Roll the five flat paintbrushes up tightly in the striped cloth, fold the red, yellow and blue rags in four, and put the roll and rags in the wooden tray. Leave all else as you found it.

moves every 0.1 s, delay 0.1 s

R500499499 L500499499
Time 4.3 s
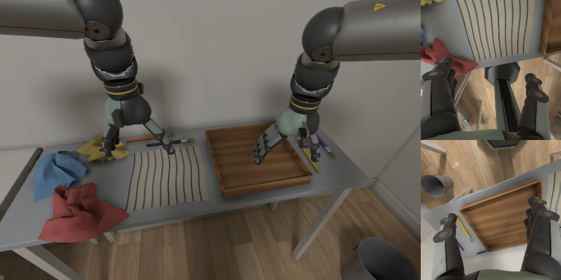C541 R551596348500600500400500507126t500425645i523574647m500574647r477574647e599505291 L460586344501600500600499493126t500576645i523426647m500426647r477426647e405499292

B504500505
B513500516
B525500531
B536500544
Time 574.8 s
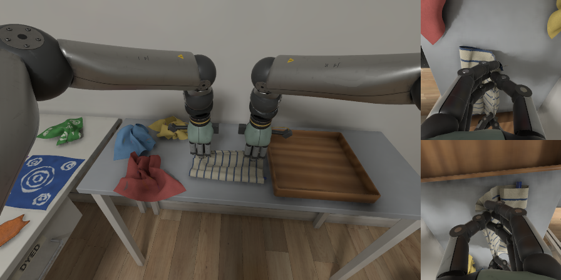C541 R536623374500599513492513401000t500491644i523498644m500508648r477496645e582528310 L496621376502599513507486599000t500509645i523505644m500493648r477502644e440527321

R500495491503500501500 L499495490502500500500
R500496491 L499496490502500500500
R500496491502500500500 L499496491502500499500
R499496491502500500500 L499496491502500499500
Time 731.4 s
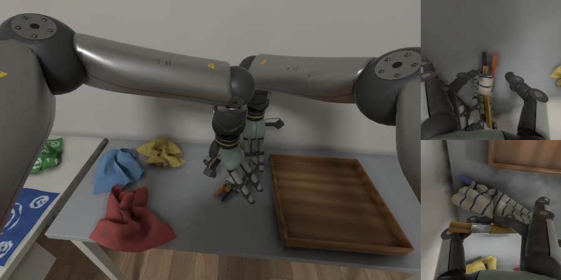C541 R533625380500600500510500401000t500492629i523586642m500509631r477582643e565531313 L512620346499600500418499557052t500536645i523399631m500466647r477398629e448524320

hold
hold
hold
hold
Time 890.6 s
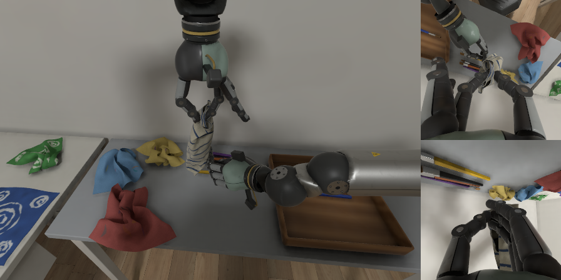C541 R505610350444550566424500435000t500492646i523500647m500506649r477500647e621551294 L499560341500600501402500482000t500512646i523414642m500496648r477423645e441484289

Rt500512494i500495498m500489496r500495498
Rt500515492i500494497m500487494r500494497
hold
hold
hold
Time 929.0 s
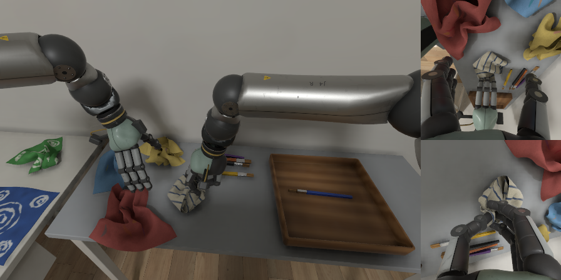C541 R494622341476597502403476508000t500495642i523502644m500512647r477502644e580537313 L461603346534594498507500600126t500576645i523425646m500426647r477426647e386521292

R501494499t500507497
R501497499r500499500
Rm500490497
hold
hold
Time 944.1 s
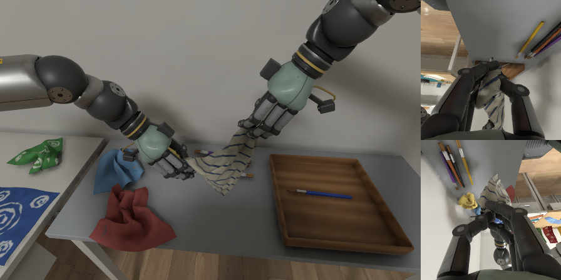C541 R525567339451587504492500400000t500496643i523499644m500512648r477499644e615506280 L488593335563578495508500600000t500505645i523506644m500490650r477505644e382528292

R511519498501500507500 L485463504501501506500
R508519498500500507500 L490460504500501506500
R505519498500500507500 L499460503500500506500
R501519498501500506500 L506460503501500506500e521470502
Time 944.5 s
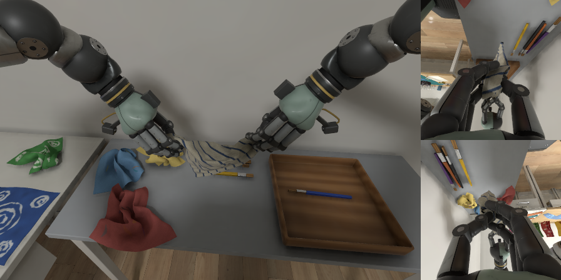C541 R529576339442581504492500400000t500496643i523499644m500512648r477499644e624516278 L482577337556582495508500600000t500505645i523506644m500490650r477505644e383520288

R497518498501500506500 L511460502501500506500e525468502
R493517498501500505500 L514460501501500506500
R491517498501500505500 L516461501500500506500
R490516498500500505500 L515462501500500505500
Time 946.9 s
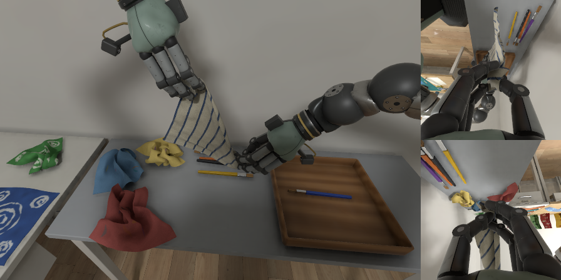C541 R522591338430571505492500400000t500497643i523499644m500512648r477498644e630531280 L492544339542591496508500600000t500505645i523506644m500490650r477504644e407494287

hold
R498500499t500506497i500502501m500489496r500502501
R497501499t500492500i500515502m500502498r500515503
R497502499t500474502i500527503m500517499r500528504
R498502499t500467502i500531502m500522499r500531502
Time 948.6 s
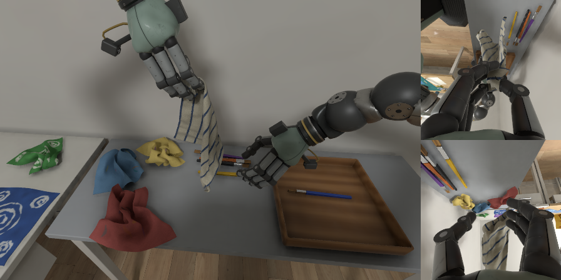C541 R526595338430571505492500400056t500463645i523536646m500536646r477536647e631532278 L492544339542591496508500600000t500505645i523506644m500490650r477504644e407494287

R514504498
R513503498
R510502498
R506501498
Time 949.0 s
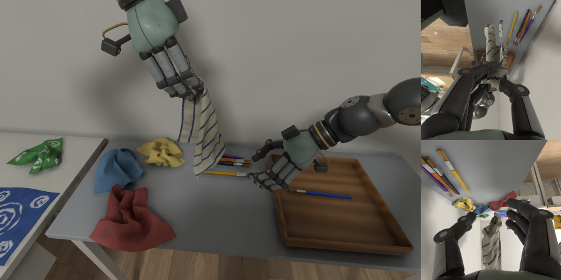C541 R533597337430571505492500400056t500463645i523536646m500536646r477536647e635534274 L492544339542591496508500600000t500505645i523506644m500490650r477504644e407494287

R503501499
hold
hold
hold
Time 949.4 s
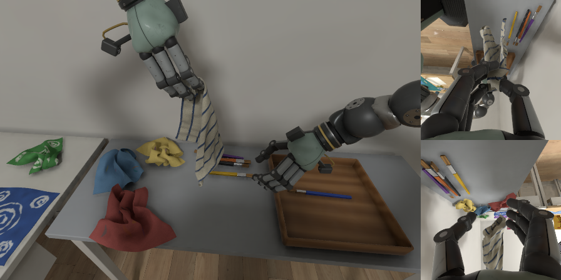C541 R535598337430571505492500400056t500463645i523536646m500536646r477536647e635535273 L492544339542591496508500600000t500505645i523506644m500490650r477504644e407494287

hold
hold
hold
hold
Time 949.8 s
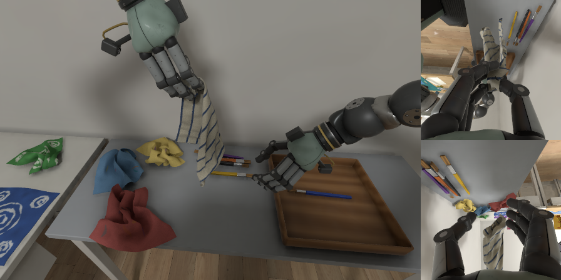C541 R535598337430571505492500400056t500463645i523536646m500536646r477536647e635535273 L492544339542591496508500600000t500505645i523506644m500490650r477504644e407494287

hold
hold
hold
hold
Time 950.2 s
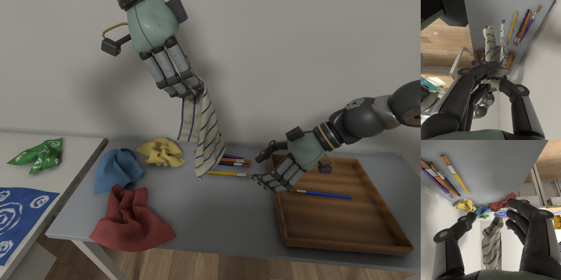C541 R534598337430571505492500400056t500463645i523536646m500536646r477536647e635535273 L492544339542591496508500600000t500505645i523506644m500490650r477504644e407494287

hold
hold
hold
hold
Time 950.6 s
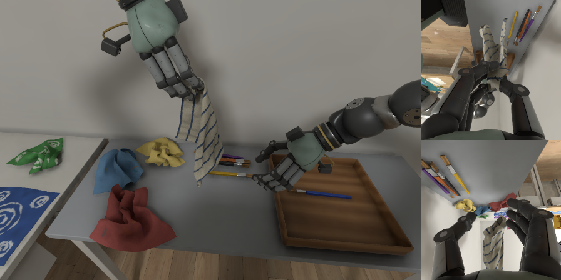C541 R534598337430571505492500400056t500463645i523536646m500536646r477536647e635534273 L492544339542591496508500600000t500505645i523506644m500490650r477504644e407494287

hold
hold
hold
hold
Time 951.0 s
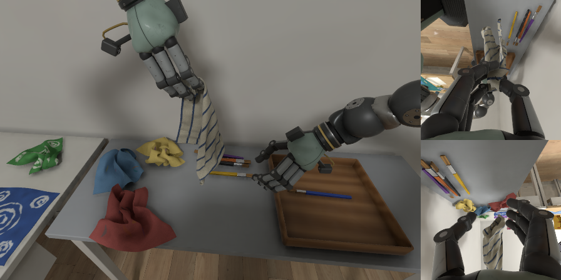C541 R534598337430571505492500400056t500463645i523536646m500536646r477536647e635534273 L492544339542591496508500600000t500505645i523506644m500490650r477504644e407494287

hold
hold
hold
hold
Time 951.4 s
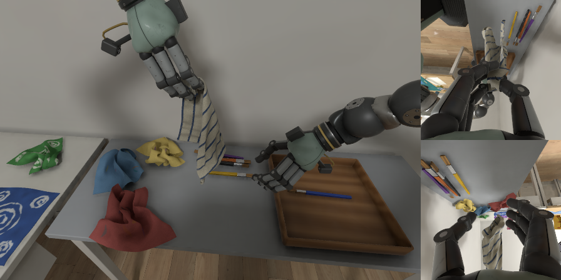C541 R534598337430571505492500400056t500463645i523536646m500536646r477536647e635535273 L492544339542591496508500600000t500505645i523506644m500490650r477504644e407494287

hold
hold
hold
hold
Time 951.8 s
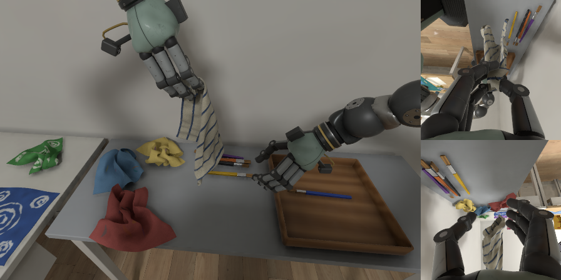C541 R534598337430571505492500400056t500463645i523536646m500536646r477536647e635535273 L492544339542591496508500600000t500505645i523506644m500490650r477504644e407494287

hold
hold
hold
hold
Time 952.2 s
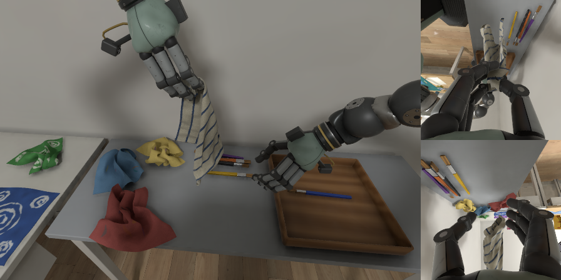C541 R534598337430571505492500400056t500463645i523536646m500536646r477536647e635535273 L492544339542591496508500600000t500505645i523506644m500490650r477504644e407494287

hold
hold
hold
hold
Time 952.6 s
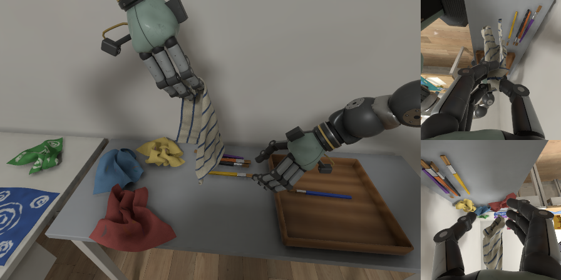C541 R534598337430571505492500400056t500463645i523536646m500536646r477536647e635535273 L492544339542591496508500600000t500505645i523506644m500490650r477504644e407494287

hold
hold
hold
hold
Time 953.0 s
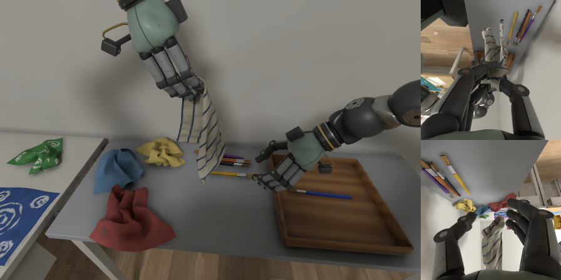C541 R534598337430571505492500400056t500463645i523536646m500536646r477536647e635535273 L492544339542591496508500600000t500505645i523506644m500490650r477504644e407494287

hold
hold
hold
hold
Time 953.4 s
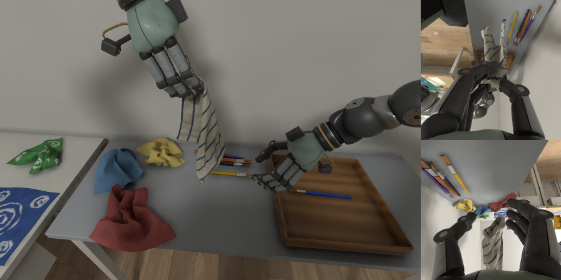C541 R534598337430571505492500400056t500463645i523536646m500536646r477536647e635535273 L492544339542591496508500600000t500505645i523506644m500490650r477504644e407494287

hold
hold
hold
hold
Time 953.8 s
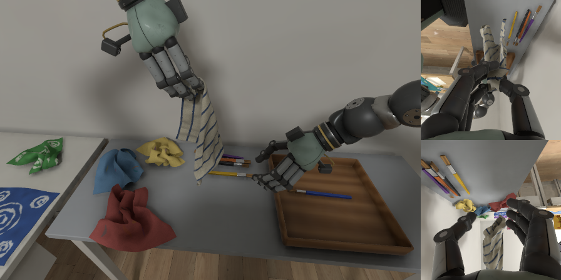C541 R534598337430571505492500400056t500463645i523536646m500536646r477536647e635535273 L492544339542591496508500600000t500505645i523506644m500490650r477504644e407494287

hold
R497497500500500501500t500498499i500502500m500502500r500502500
R494495501500499502500
R490493503501498503500t500498500
R485490505501498505500
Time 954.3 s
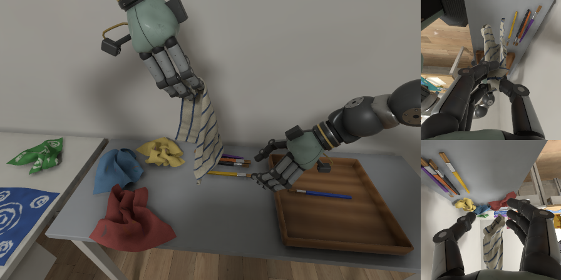C541 R533597337429570505493500400058t500462645i523537646m500537646r477537647e635535274 L492544339542591496508500600000t500505645i523506644m500490650r477504644e407494287

R481487507500497507500
R479486508500496508500
R478487507501496507500e490500514
R476488506501497507500e490500514
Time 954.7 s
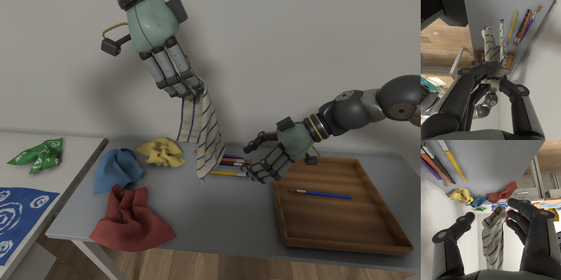C541 R526592341422563502498500400060t500460645i523538646m500538646r477537647e632536278 L492544339542591496508500600000t500505645i523506644m500490650r477504644e407494287

R474491505
R473494503500499502500
R476497501
R478498500
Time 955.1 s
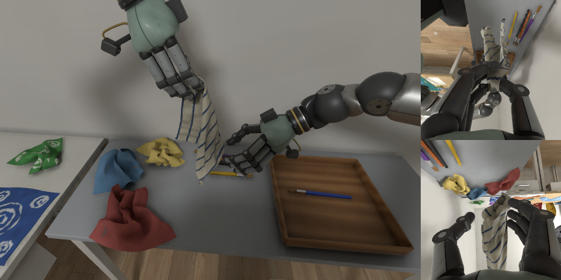C541 R515588343418558499501500400060t500460645i523538646m500538646r477538647e627535285 L492544339542591496508500600000t500505645i523506644m500490650r477504644e407494287

R484499499
R491499499
R496499499
hold
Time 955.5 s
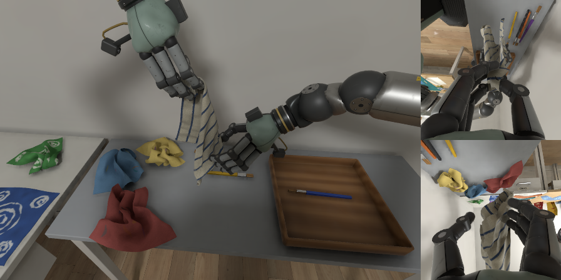C541 R508588343418558499501500400060t500460645i523538646m500538646r477538647e624535288 L492544339542591496508500600000t500505645i523506644m500490650r477504644e407494287

hold
hold
hold
hold
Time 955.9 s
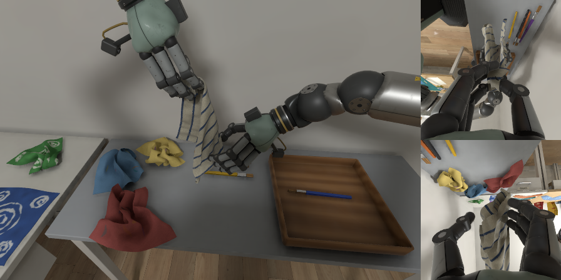C541 R507588343418557499501500400060t500460645i523538646m500538646r477538647e624535289 L492544339542591496508500600000t500505645i523506644m500490650r477504644e407494287

hold
hold
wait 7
R501499499t500501500i500499500m500499500r500499500 L500500499500501500500
R503499499t500505500i500495500m500495500r500495500 L499500500500503500500
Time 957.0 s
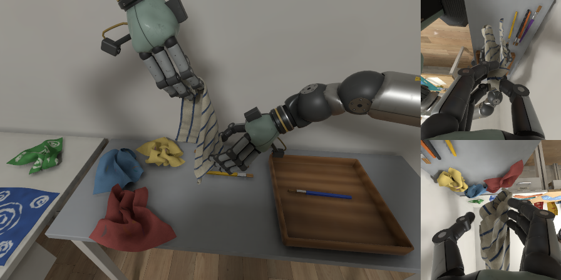C541 R507588343418557499501500400060t500460645i523538646m500538646r477538647e624535289 L492544339542591496508500600000t500505645i523506644m500490650r477504644e407494287

R507499498 L499499501500506500500
R509500498t500505500i500495500m500495500r500495500 L499499501500509500500
R511500498t500502500i500499500m500499500r500499500 L500499500500511500500
R512499497t500506499i500497500m500497500r500497500 L500499501500513500500
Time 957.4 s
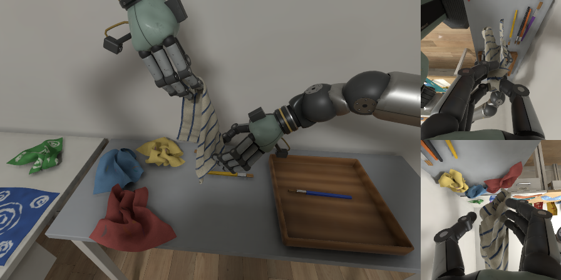C541 R510588343418558499501500400052t500464645i523534646m500534646r477533647e625535287 L492544340541591493517500599000t500505645i523506644m500490650r477504644e409493288

R513499497t500502500r500498500 L499499501500514500500
R514499498t500505499r500497500 L499499501500513500500
R513499497t500500501r500499500 L499499501500513500500
R513499497t500499500 L499499501500513500500
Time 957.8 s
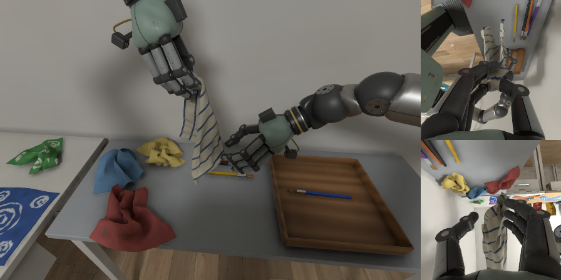C541 R516588342418557499501500400046t500468645i523531646m500531647r477531647e628536284 L492544341539591485536500593000t500505645i523506644m500490650r477504644e415490288

R512500497r500501500e505498493 L499499501500513500500
R512499497t500499500 L499499501500513500500
R511498497500497500500 L499500501500513500500
R509499497500494500500 L499499501500514500500
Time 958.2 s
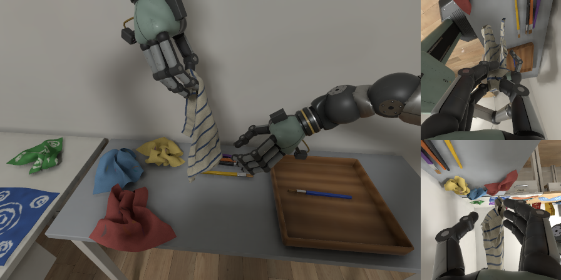C541 R521588341418557499501500400046t500467645i523531646m500531647r477531647e631535280 L492544341535591477554500584000t500505645i523506644m500490650r477504644e423486287

R508499498500493500500 L499499501500513500500
R508499498500493500500 L499500501500513500500
R508498497500493500500 L499500501500513500500
R507498496500493500500 L499499501500514500500
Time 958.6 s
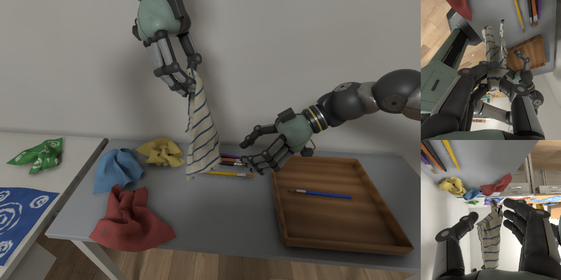C541 R526588341418557492510500401046t500467645i523531646m500531647r477531647e631535280 L492544342530591470570500572000t500505645i523506644m500490650r477504644e433483286

R507498496500493500500 L499499501500513500500
R507499497500493500500 L499499500500512500500
R506498498500494500500 L499500499501511499500
R504498497500495500500 L499500499501507499500
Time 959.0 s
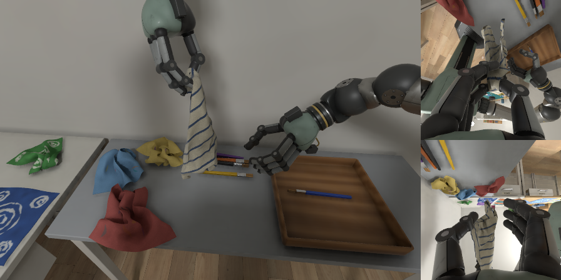C541 R529587339420557483521500402046t500467645i523531646m500531647r477531647e629533281 L491544343524591465582500557000t500505645i523506644m500490650r477504644e442482285

R502499497500496500500 L499500498e508502503
R501499498 Le509502504
hold
hold
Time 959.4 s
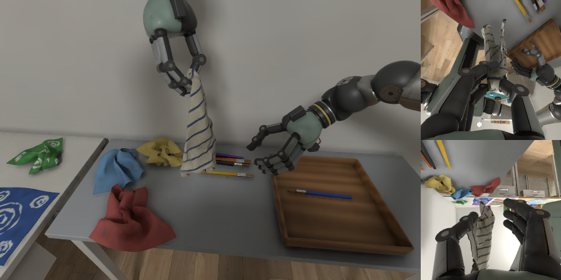C541 R531587339421557478526500404046t500467645i523531646m500531647r477531647e629532282 L492544343522591464586499551000t500505645i523506644m500490650r477504644e445482285

L499500499500501500500
hold
hold
hold
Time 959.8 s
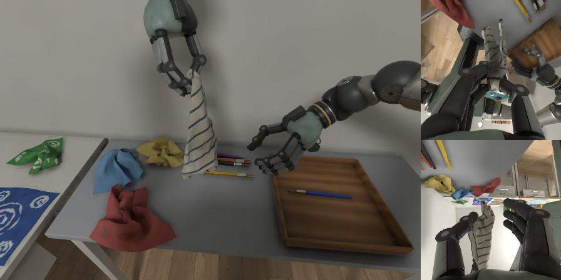C541 R531587339421557478526500403046t500467645i523531646m500531647r477531647e629532282 L492544343522591464586499551000t500505645i523506644m500490650r477504644e445482286

L499499498
hold
hold
hold
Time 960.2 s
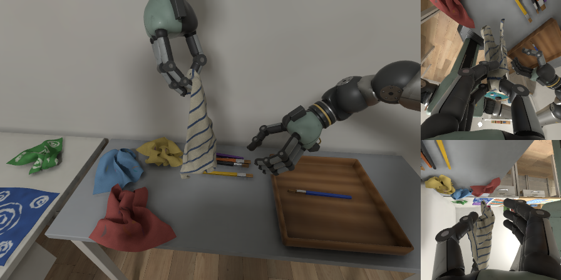C541 R531587339421557478526500403046t500467645i523531646m500531647r477531647e629532282 L492544343522591464586499551000t500505645i523506644m500490650r477504644e445482286

hold
hold
hold
hold
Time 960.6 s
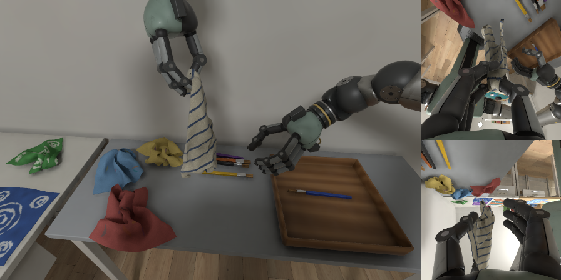C541 R531587339421557478526500403046t500467645i523531646m500531647r477531647e629532282 L492544343522591464586499551000t500505645i523506644m500490650r477504644e445482285

hold
hold
hold
hold
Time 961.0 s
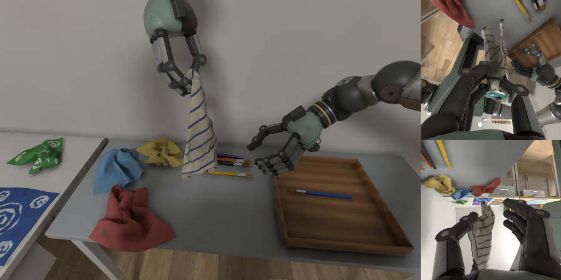C541 R531587339421557478526500403046t500467645i523531646m500531647r477531647e629532282 L492544343522591464586499551000t500505645i523506644m500490650r477504644e445482286

Rt500499500i500501500m500501500r500501500 L499499498500499500500
Rt500496500i500504500m500504500r500504500 L498499498500497500500
Rt500494500i500506500m500506500r500506500 L498500498500494500500
R498499499 L498500498500492500500
L498500499500490500500
